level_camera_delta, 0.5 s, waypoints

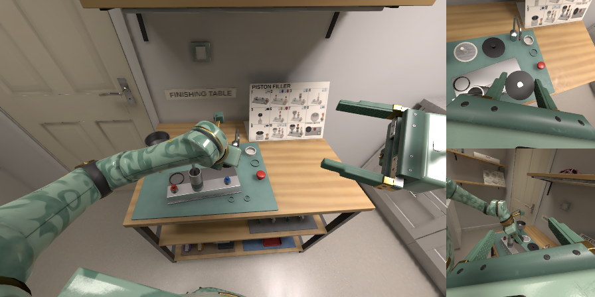R 197 181 213, -87 7 48, 42 -39 82, 110. L 13 393 348, 24 80 55, 92 -1 -40, 56. Base. Camera 626, 0 71 70, 100 0 0

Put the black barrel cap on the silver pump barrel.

R500500500500500500500 L387487502500471500490
